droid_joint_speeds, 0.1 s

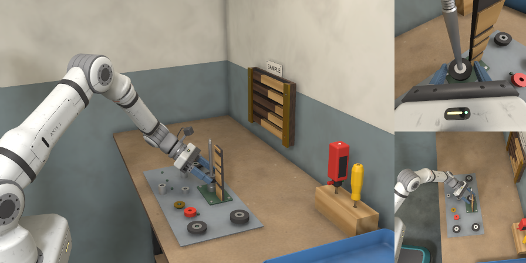R joints -54 56 86 -74 55 -48, 586 426 887, 74 -31 -59, -39 -92 0, 65. Torso joints 519. Base. Camera 424 -828 1520, 9 93 -35, 99 -12 -5

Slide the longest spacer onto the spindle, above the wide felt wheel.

[-0.16, -0.10, 0.07, 0.12, 0.10, 0.01, 0.41, 0.000, 0.000, 0.000, 0.00]
